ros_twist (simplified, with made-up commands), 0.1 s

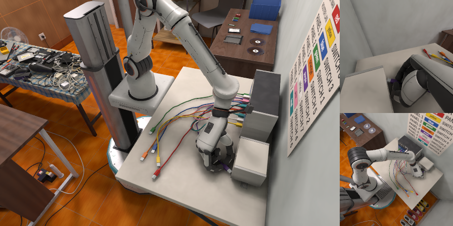R 577 -333 1, 50 -22 -84, -58 -80 -13, 0, tips 24 52 154, 26 82 156, 9 61 101, -14 57 90, -30 56 81. Base. Camera 557 -735 698, -29 62 -73, 93 37 -5

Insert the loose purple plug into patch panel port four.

twist: {linear: {x: -0.021, y: -0.003, z: 0.000}, angular: {x: 0.00, y: 0.00, z: 0.00}}
gripper: {position: 0.000}
thumb: {thumb_x: 0.004, thumb_y: 0.009, thumb_z: 0.010}
index: {index_x: 0.000, index_y: 0.000, index_z: 0.000}
middle: {middle_x: 0.000, middle_y: -0.006, middle_z: -0.013}
ring: {ring_x: 0.001, ring_y: -0.004, ring_z: -0.012}
little: {little_x: 0.000, little_y: 0.000, little_z: 0.000}
cmd_vel: {linear: {x: 0.000, y: 0.000}, angular: {z: 0.00}}
